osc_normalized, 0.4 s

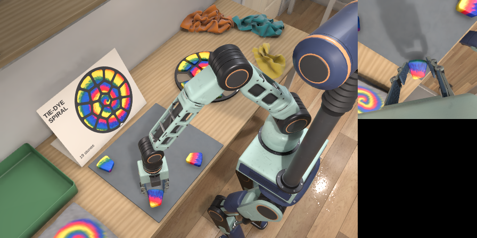R 300 387 71, 1 0 -100, -63 -78 -1, 58. Base. Camera -95 760 1224, 36 -47 -80, -79 -61 0

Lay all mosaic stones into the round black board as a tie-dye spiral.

[0.101, -0.465, 0.050, -0.001, 0.001, -0.528, 0.19, 0.000, 0.000, 0.000]
